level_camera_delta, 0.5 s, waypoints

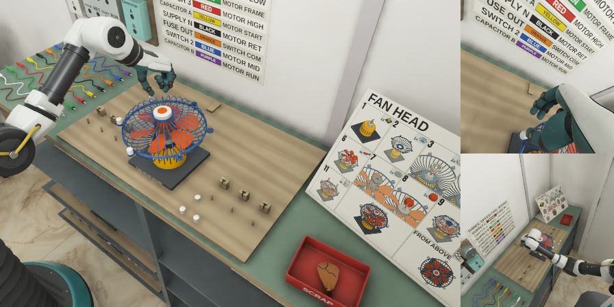R -188 565 777, 0 100 1, 77 0 63, 22, tips 16 28 124, 24 65 125, 6 65 125, -10 40 66, -21 39 60. Base. Camera 731, 1 72 69, 100 -1 0

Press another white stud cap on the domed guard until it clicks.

R501501499499500500501t498500501i500500500m500501500r500500500l501500499 B500500500
